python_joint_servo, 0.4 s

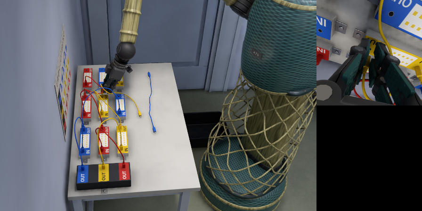R joints 130 36 11 112 -112 -31 102, 745 -398 71, 38 -16 -91, 38 92 0, 11. Torso joints 714. Camera 1385 810 1219, -46 -58 -68, -81 59 4
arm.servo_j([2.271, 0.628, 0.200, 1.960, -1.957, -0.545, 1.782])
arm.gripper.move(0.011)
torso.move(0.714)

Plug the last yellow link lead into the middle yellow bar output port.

arm.servo_j([2.249, 0.632, 0.210, 1.953, -1.987, -0.548, 1.806])
arm.gripper.move(0.000)
